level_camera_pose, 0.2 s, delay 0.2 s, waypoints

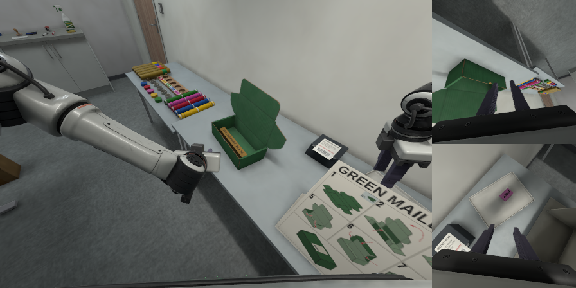R 525 400 233, 31 94 -14, -41 -1 -91, 54. L -45 418 347, 6 64 76, -100 -1 9, 34. Base. Camera 570, 0 74 68, 100 0 0
R631600308531594486459499409054 L489605337506564576400499509034 B500500500

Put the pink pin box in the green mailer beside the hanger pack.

R652612300527593476433500426054 L489605337505565576400499508034
